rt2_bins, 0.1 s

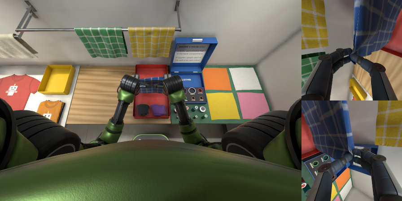R 497 -103 346, 82 0 -57, 57 -1 82, 0, tips 0 -7 142, 12 10 145, -12 10 145. L 498 90 344, 82 0 -58, -58 0 -82, 0, tips 0 6 141, 12 -7 144, -12 -8 145. Base. Head 0 69. Camera 88 -5 1015, 36 0 -93, 0 -100 0

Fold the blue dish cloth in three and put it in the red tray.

0 128 129 128 128 128 128 255 128 128 128 128 128 128 128 128 128 128 129 128 128 128 128 255 128 128 128 128 128 128 128 128 128 128 128 128 128 128
